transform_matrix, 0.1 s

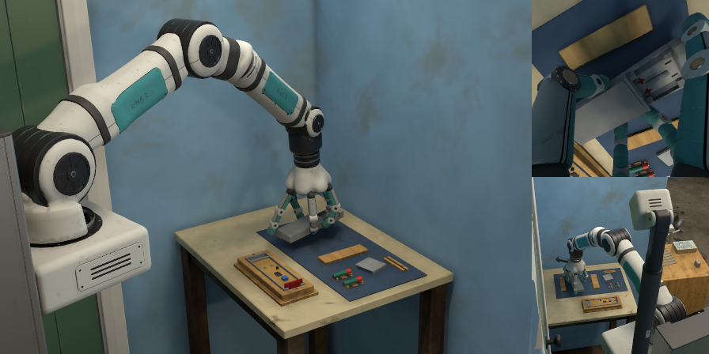R 744 94 46, 6 1 -100, -6 -100 -1, 50, tips 0 -32 146, 95 -31 143, 19 27 146, -19 27 146, -96 -31 142. Camera -486 -1097 828, 63 69 -36, 72 -69 -4
matrix: 0.996 -0.061 0.064 0.744 -0.062 -0.998 0.010 0.094 0.063 -0.014 -0.998 0.046; gripper: 0.050; thumb: 0.000 -0.032 0.146; index: 0.095 -0.031 0.143; middle: 0.019 0.027 0.146; ring: -0.019 0.027 0.146; little: -0.096 -0.031 0.142

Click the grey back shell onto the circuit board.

matrix: 0.977 0.078 0.198 0.736 0.076 -0.997 0.020 0.091 0.199 -0.005 -0.980 0.067; gripper: 0.035; thumb: 0.000 -0.007 0.133; index: 0.091 -0.030 0.144; middle: 0.007 0.008 0.136; ring: -0.008 0.006 0.136; little: -0.093 -0.030 0.144
